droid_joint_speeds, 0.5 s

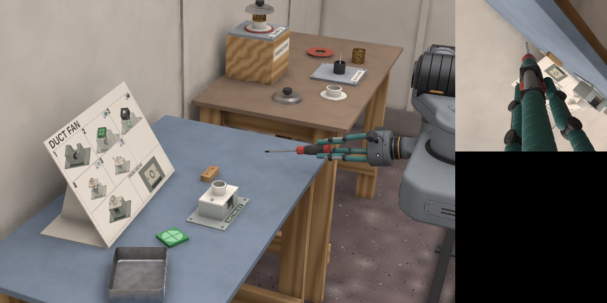R joints 58 27 95 102 67 94 -131, 454 -365 898, 98 5 -21, -22 8 -97, 31. Torso joints 874. Base. Camera 2 1384 1792, 35 -82 -45, -91 -40 2

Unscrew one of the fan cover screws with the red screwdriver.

[-0.42, -0.03, -1.28, 1.37, 0.96, -0.69, 0.66, 1.00, 0.000, 0.000, 0.000, 0.000]
